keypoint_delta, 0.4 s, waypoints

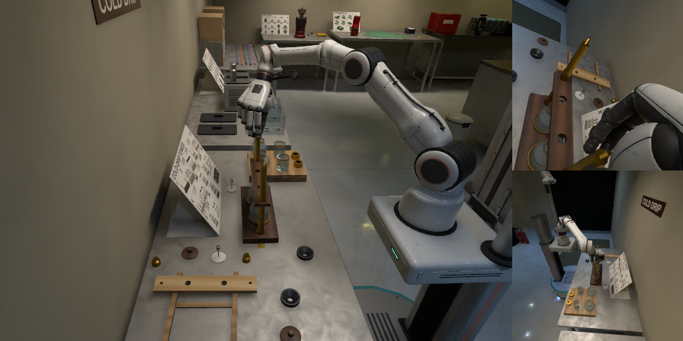R 24 535 1151, 0 100 0, -42 0 -91, 15, tips 22 49 176, 34 84 177, 9 85 177, -14 57 92, -30 56 83. Base. Camera 840, 2 53 85, 100 -3 0

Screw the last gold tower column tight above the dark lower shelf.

R500500500502499482501499518t502522492i498490497m499489495r500500494l501502495 B500501500
